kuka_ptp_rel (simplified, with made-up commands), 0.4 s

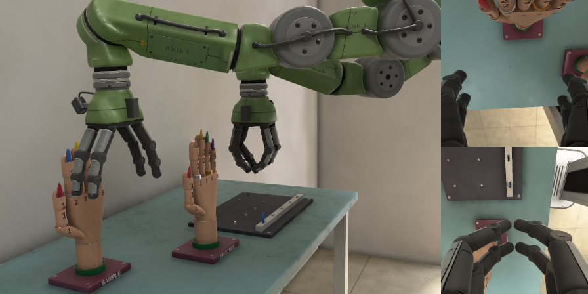R joints -50 -13 63 61 124 143 -11, 345 118 972, 0 0 -100, -100 -9 0, 2, tips 18 -11 145, 18 7 144, -18 8 144, -18 -9 144. L joints 36 -18 92 28 133 129 -173, 424 449 1007, 0 -1 -100, 0 -100 1, 126, tips 18 74 147, 18 -74 147, -18 -74 147, -18 74 147. Torso joints 812. Base. Camera -144 1014 1185, 53 -83 -16, -84 -54 -3

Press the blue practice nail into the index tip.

R: PTP_REL {A1 4.95, A2 -0.71, A3 -12.72, A4 4.99, A5 10.49, A6 -15.49, A7 6.14}
R: GRIP(13.7)
L: PTP_REL {A1 0.05, A2 0.13, A3 -0.10, A4 -0.07, A5 0.04, A6 -0.03, A7 -0.02}
